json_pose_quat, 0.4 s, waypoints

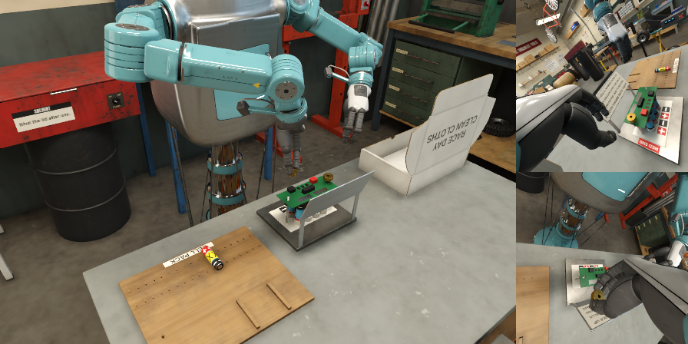R 469 -122 1090, 29 -14 -95, -58 76 -29, 18, tips 15 30 124, 24 62 125, 6 65 125. L 422 123 1067, 7 -25 -97, -77 61 -21, 30, tips 15 -24 124, 24 -69 125, 6 -69 125. Base. Camera 994 -622 1557, -66 51 -55, 61 79 0
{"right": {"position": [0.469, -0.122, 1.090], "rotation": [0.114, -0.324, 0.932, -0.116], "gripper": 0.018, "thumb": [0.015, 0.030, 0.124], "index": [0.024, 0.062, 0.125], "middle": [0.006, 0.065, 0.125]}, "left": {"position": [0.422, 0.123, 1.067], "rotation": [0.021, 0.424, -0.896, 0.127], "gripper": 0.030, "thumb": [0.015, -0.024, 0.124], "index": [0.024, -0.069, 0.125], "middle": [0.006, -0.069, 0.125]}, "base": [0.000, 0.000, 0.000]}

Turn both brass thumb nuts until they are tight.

{"right": {"position": [0.444, -0.099, 1.072], "rotation": [0.079, -0.558, 0.822, -0.082], "gripper": 0.003, "thumb": [0.015, 0.045, 0.120], "index": [0.023, 0.057, 0.123], "middle": [0.005, 0.056, 0.122]}, "left": {"position": [0.431, 0.076, 1.046], "rotation": [0.051, 0.626, -0.777, 0.045]}}
